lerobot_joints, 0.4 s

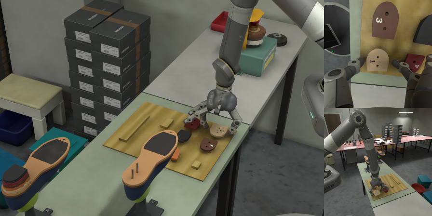R joints 24 46 -4 126 24 9 -35, 418 -195 32, 2 -1 -100, 94 -35 3, 77, tips 0 -51 176, 30 125 157, 0 49 178, -30 124 157. Torso joints 857. Base. Camera 652 1450 1273, -1 -82 -57, -100 0 2
{"j1.pos": 24.5, "j2.pos": 45.6, "j3.pos": -4.5, "j4.pos": 126.2, "j5.pos": 24.1, "j6.pos": 8.7, "j7.pos": -35.2, "grip.pos": 51, "thumb_x.pos": 0.0, "thumb_y.pos": -51.0, "thumb_z.pos": 175.6, "index_x.pos": 30.3, "index_y.pos": 124.7, "index_z.pos": 156.8, "middle_x.pos": 0.0, "middle_y.pos": 49.4, "middle_z.pos": 178.1, "ring_x.pos": -30.3, "ring_y.pos": 124.0, "ring_z.pos": 157.0, "t1.pos": 856.9, "forward.pos": 0.0, "left.pos": 0.0, "turn_left.pos": 0.0}

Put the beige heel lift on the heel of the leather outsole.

{"j1.pos": 24.8, "j2.pos": 45.8, "j3.pos": -4.2, "j4.pos": 126.2, "j5.pos": 24.1, "j6.pos": 8.3, "j7.pos": -35.2, "grip.pos": 46, "thumb_x.pos": 0.0, "thumb_y.pos": -46.0, "thumb_z.pos": 175.6, "index_x.pos": 30.3, "index_y.pos": 124.3, "index_z.pos": 157.0, "middle_x.pos": 0.0, "middle_y.pos": 44.4, "middle_z.pos": 178.1, "ring_x.pos": -30.3, "ring_y.pos": 124.1, "ring_z.pos": 156.9, "t1.pos": 856.9, "forward.pos": 0.0, "left.pos": 0.0, "turn_left.pos": 0.0}
